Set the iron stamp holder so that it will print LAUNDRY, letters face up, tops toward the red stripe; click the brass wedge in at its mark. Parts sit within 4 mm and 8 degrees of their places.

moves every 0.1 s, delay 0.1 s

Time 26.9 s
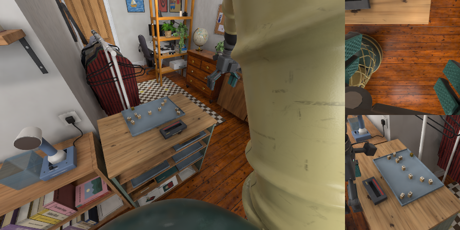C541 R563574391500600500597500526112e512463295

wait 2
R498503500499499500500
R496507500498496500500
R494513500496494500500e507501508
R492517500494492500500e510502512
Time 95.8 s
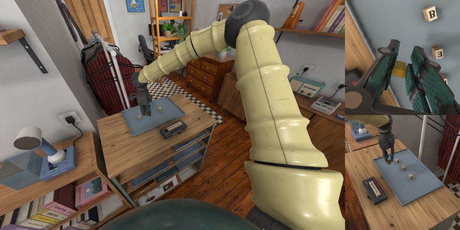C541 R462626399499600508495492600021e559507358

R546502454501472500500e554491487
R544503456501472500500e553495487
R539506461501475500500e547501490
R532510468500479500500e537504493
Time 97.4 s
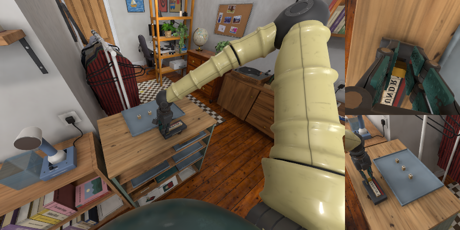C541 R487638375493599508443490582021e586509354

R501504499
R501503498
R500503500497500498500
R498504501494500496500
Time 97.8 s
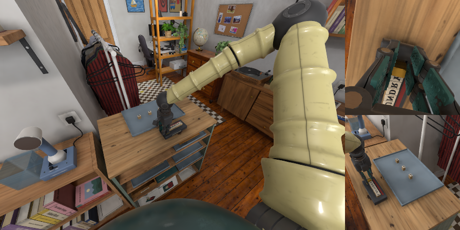C541 R487639375494600507443491582021e585510355

R498505502493500496500
R498505501496500497500
R499503500
R499503500
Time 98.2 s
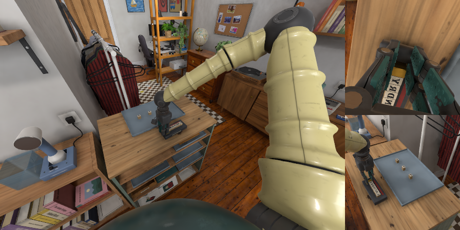C541 R487641376499600500443500582021e583512357

hold
R500502500499500500500
Re504506502
hold
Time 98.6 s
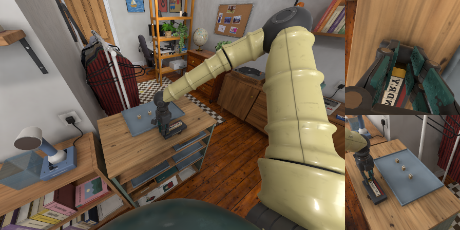C541 R487641376499600499443500582021e582512357

hold
R500504500
R500506500
R500507500
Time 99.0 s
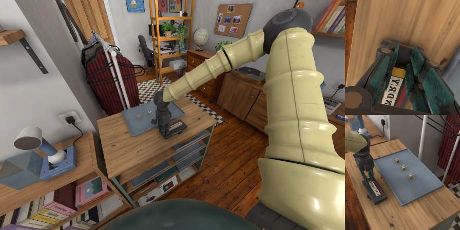C540 R487641376500600500443500582021e582513358

R500508500
hold
R500507500
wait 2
R500504500
R500501500
R500499500
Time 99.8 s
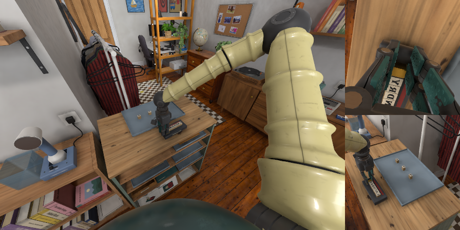C541 R487642376500600500443500582021e582513358

R500497500
hold
hold
R499500500
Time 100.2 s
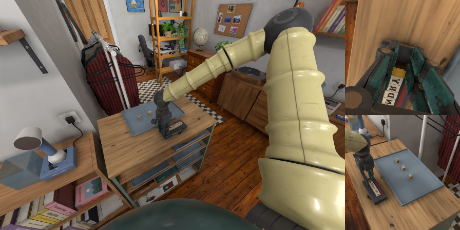C541 R487641376499600499443500582021e583513357

hold
hold
R500497500
R500496500
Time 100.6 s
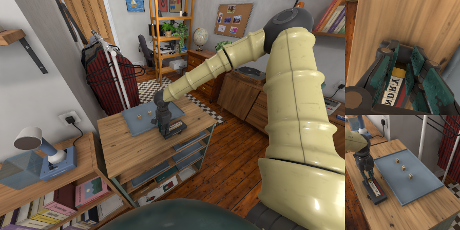C541 R487641376499600499443500582021e583512357

R500498500
R500502500
R499503500
R499503500
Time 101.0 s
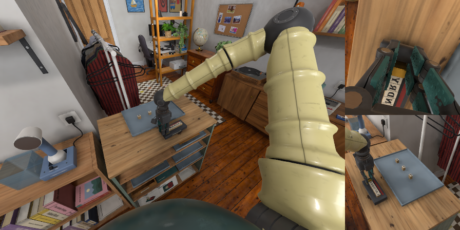C541 R487641376499600499443500582021e583512357

R500503499
R500503499
hold
R500502500
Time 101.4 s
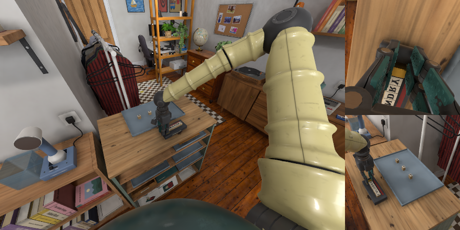C541 R487641376499600500443500582021e582512357

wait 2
R500503500
R500504500
R500505500
hold
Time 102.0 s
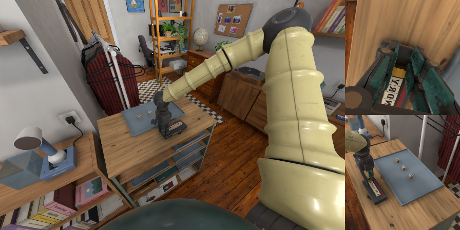C540 R487641376500600500443500582021e582512358

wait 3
R500506500
hold
hold
R500506500
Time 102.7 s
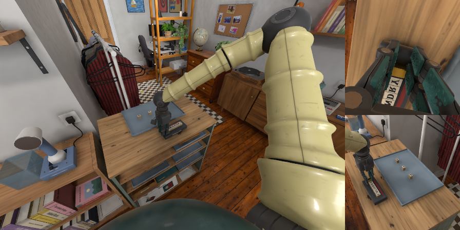C540 R486642376500600500443500582021e581512358

hold
R501506501
R501506501
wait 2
R501503501
R501501501
R501499501
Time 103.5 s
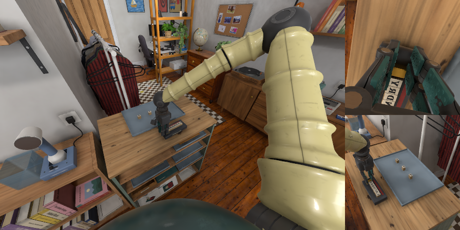C541 R486642375499600500443500582021e581512357

R501497501
hold
hold
hold
R501498501e503502500
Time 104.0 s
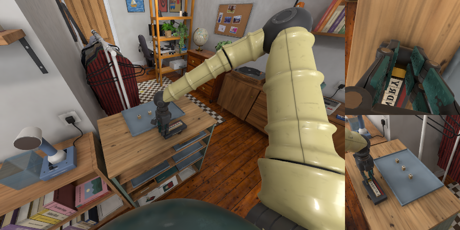C541 R486641375499600499443500582021e582512357

R501499501501500500517
hold
R501500501
hold
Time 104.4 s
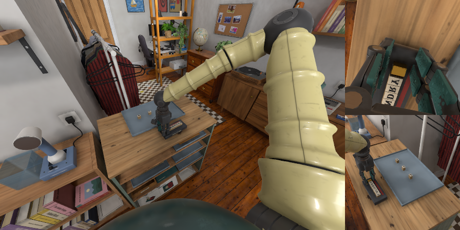C541 R487641376498600500443499582038e583513357

R500499500500500500512
R500490499
R500478499
R500460499e512485487
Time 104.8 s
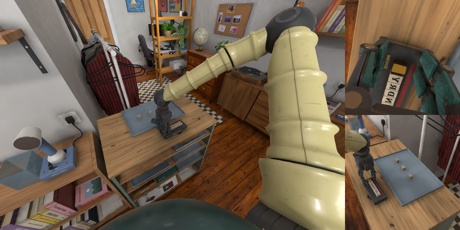C541 R487638375498600500443499582050e583512356

R501446500500500499500e517480482
R505437500e521477477
R510437500e524479474
R521452501500500499500e530486476
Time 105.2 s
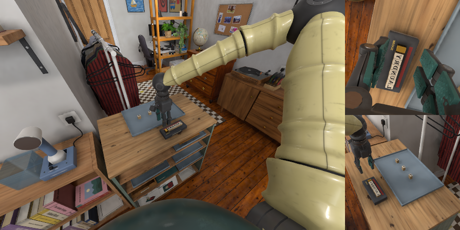C541 R488615376499600500443499582050e591504349

R530470502e532495481
R529487502e528501487
R522497502500500499500e519503492
R511501501
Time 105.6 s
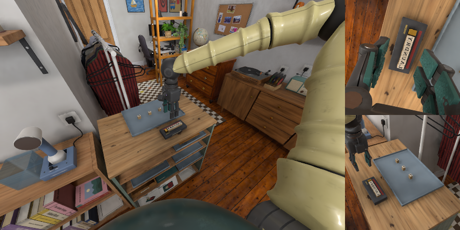C541 R499604376499600500443499582050e604501340

hold
hold
hold
hold
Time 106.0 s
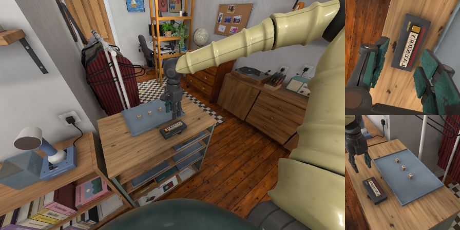C541 R501604376500600500443500582050e606501339

hold
hold
hold
hold
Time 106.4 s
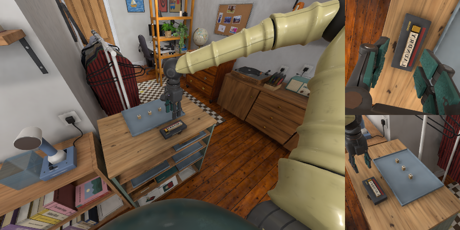C541 R501604376500600500443500582050e606501339

hold
hold
hold
hold
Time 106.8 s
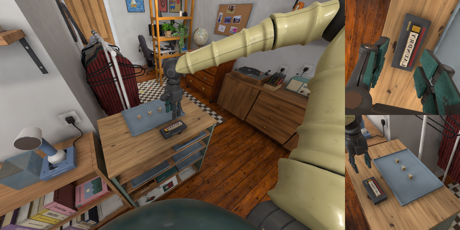C541 R501604376500600500443500582050e606501339

done
